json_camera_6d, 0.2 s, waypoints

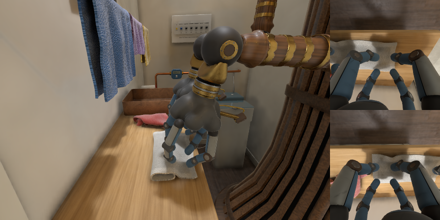R 60 60 616, -25 92 32, -68 6 -73, 48, tips 0 -34 179, 34 0 179, 0 34 179, -34 0 179. L 45 119 458, -25 88 41, 66 46 -59, 48, tips 0 34 179, 34 0 178, 0 -34 178, -33 0 178. Base. Camera 1202, -3 -93 -36
{"right": {"position": [0.060, 0.060, 0.616], "rotation": [0.685, 0.397, -0.611, -0.685, 0.064, -0.726], "gripper": 0.048, "thumb": [0.000, -0.034, 0.179], "index": [0.034, 0.000, 0.179], "middle": [0.000, 0.034, 0.179], "ring": [-0.034, 0.000, 0.179]}, "left": {"position": [0.045, 0.119, 0.458], "rotation": [0.704, -0.126, 0.699, 0.664, 0.465, -0.586], "gripper": 0.048, "thumb": [0.000, 0.034, 0.179], "index": [0.034, 0.000, 0.178], "middle": [0.000, -0.034, 0.178], "ring": [-0.033, 0.000, 0.178]}, "base": [0.000, 0.000, 0.000]}

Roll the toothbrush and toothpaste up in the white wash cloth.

{"right": {"position": [0.052, 0.056, 0.615], "rotation": [0.683, 0.389, -0.618, -0.697, 0.095, -0.711], "gripper": 0.054, "thumb": [0.000, -0.037, 0.179], "index": [0.037, 0.000, 0.179], "middle": [0.000, 0.037, 0.179], "ring": [-0.038, 0.000, 0.179]}, "left": {"position": [0.039, 0.116, 0.461], "rotation": [0.707, -0.129, 0.695, 0.673, 0.425, -0.605], "gripper": 0.056, "thumb": [0.000, 0.037, 0.179], "index": [0.037, 0.000, 0.178], "middle": [0.000, -0.037, 0.178], "ring": [-0.037, 0.000, 0.178]}, "base": [0.000, 0.000, 0.000]}
